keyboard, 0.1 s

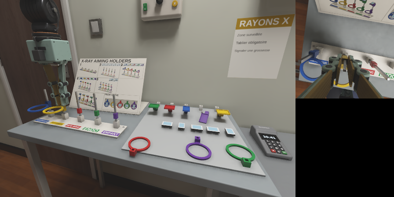R -379 184 560, 0 100 1, 97 0 -24, 15. Camera 284, 0 31 95, 100 1 0

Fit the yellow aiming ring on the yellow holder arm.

> z17
